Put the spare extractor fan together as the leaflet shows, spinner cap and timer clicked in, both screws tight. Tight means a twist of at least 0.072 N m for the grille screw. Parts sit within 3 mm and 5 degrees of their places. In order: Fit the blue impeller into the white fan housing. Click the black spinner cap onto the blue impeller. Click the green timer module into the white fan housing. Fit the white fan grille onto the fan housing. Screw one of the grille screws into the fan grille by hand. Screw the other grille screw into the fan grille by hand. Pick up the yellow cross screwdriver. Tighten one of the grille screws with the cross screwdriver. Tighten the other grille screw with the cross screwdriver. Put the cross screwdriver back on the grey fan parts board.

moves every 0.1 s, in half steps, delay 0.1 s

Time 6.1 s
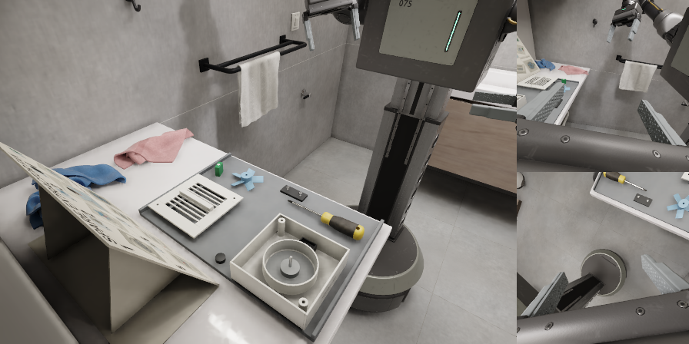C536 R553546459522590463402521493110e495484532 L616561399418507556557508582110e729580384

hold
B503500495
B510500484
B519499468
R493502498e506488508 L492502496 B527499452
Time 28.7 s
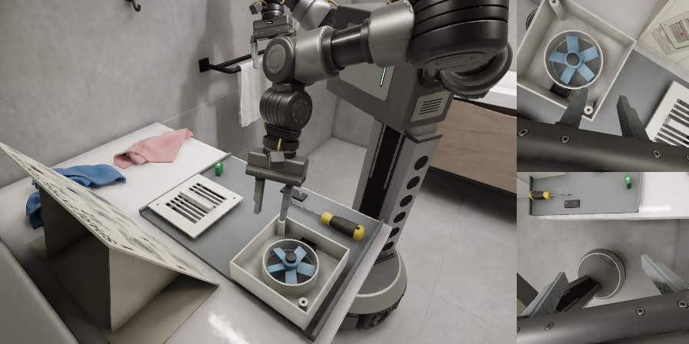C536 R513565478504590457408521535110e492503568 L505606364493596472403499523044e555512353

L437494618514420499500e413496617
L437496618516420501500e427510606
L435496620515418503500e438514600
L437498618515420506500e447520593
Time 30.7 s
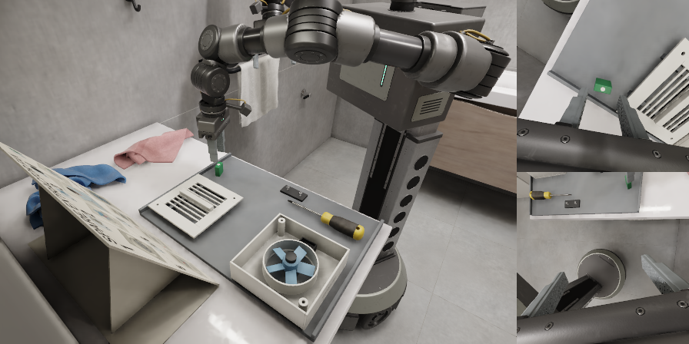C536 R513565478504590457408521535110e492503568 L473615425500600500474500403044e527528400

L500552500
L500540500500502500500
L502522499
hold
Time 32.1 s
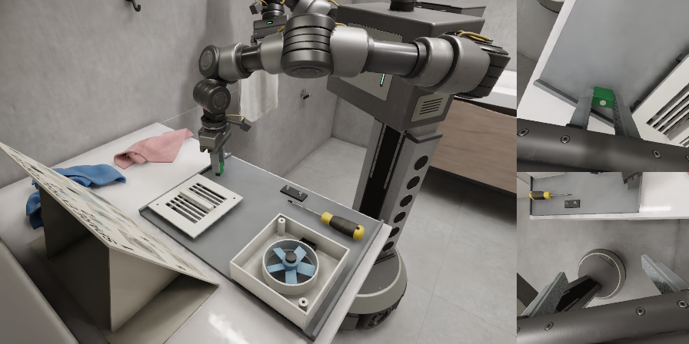C536 R513565478504590457408521535110e492503568 L473624425500600500472500404029e526534400

L509458488500516500500
L524438469500544500500e523432460
L546436442500568500500
L570452414500580500500
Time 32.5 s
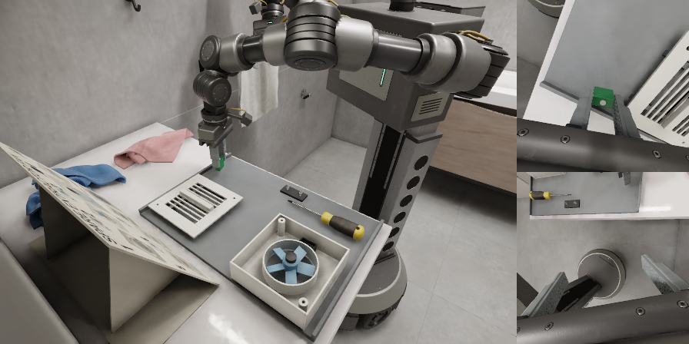C536 R513566478504590457408521534110e492504568 L475615422500600500454500411029e530523393

L582474397502580499500
L588488388500578497500
L588492391500576497500e570456397
L589492392500576500500
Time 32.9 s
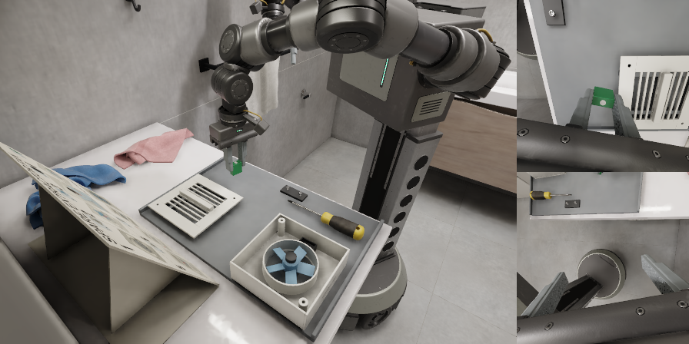C536 R513565478504590457408521534110e492504568 L491609401500600500415500448029e542513370

L590492391500578500500e582478397
L590494391500578500500e587504393
L589494389499576498500e591512398
L586492389499576498500e599516405
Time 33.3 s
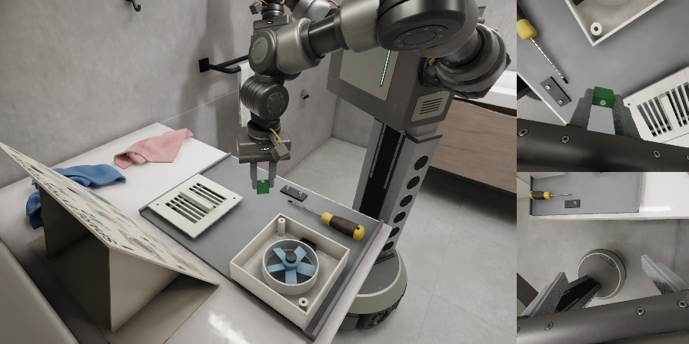C536 R514565478504590457408521534110e492504568 L509608380499600500400499499029e560511349

L583494394499576498500
L579500405500572500500e592516433
L561508426500562500500e573522447
L540516450499546498500e546522465
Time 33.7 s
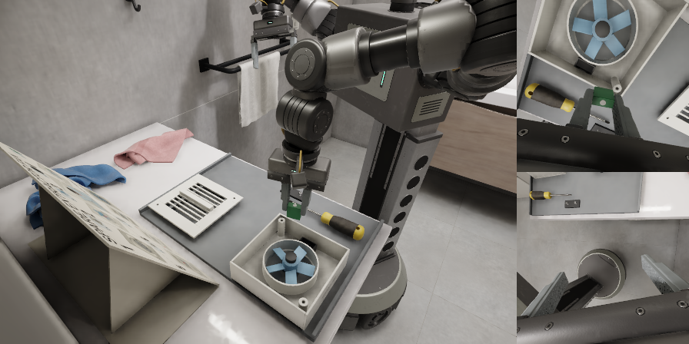C536 R513565478504590457408521534110e492503568 L524607359499600500412499547029e578514334

L519516475499528498500
L506508491
hold
hold
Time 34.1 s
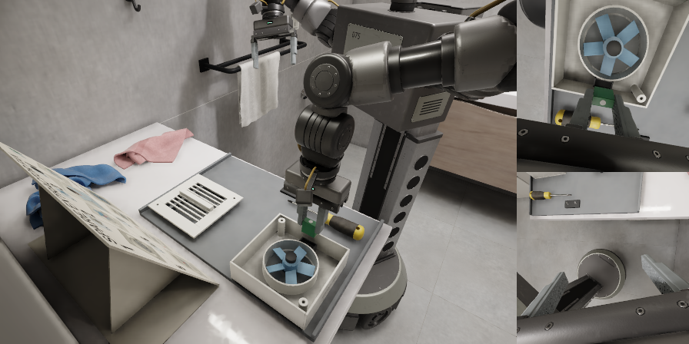C536 R513565478504590457408521535110e492504568 L528610354500600500421500561029e580516333

L501500502
L500504500
L501516502
L500528503
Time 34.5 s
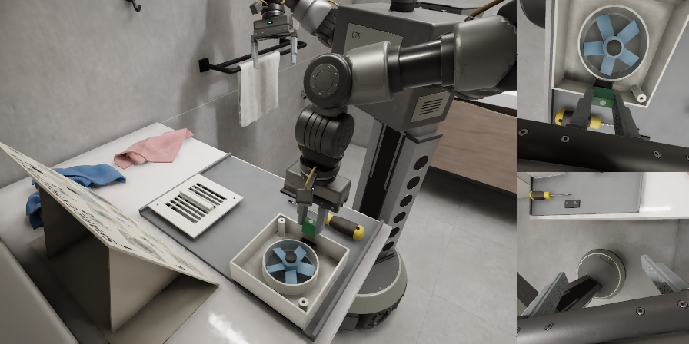C536 R514565478504590457408521535110e492504568 L528610354500600500421500561029e580517332

L501536502
L500534500
L500524500
hold
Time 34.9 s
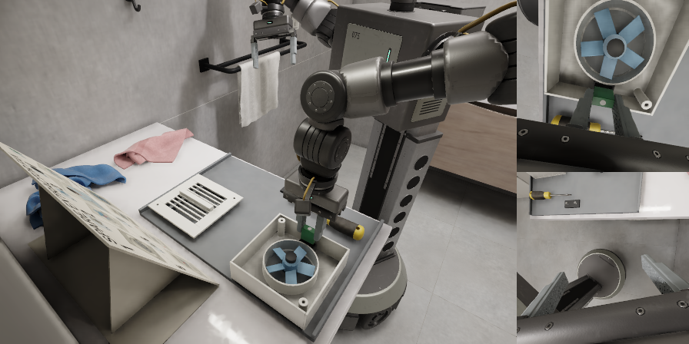C536 R513565478504590457408521535110e492504568 L528617355500600500421500561029e578521332

hold
hold
hold
hold
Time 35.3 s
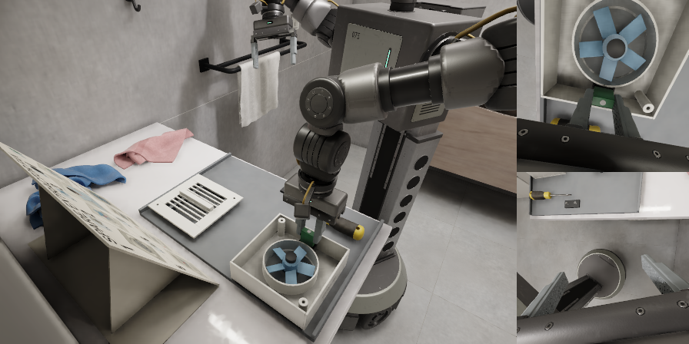C536 R513565478504590457408521535110e492504568 L528617355500600500421500561029e578521332

L502504499
L501506502
L501510502
L500510500
L500514500
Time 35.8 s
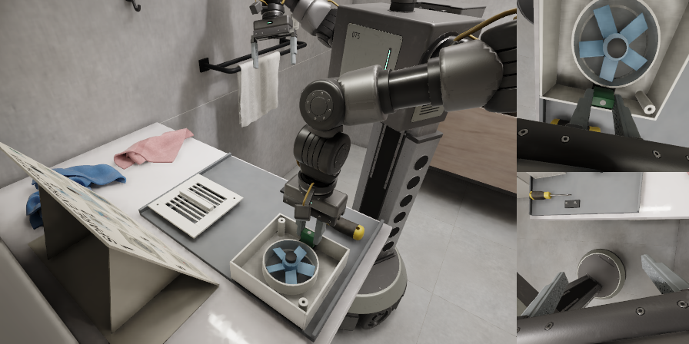C536 R513565478504590457408521535110e492504568 L528619355500600500421500561029e578522332

L500516500e498520494
L500518500e500524493
L500520500e500524493
L500520500
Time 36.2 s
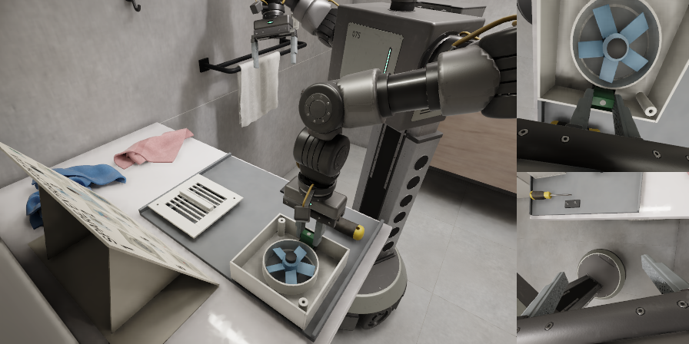C536 R514565478504590457408520534110e492504568 L528620355500600499421500561029e578525331

hold
hold
L502508499
L502504499502500499510
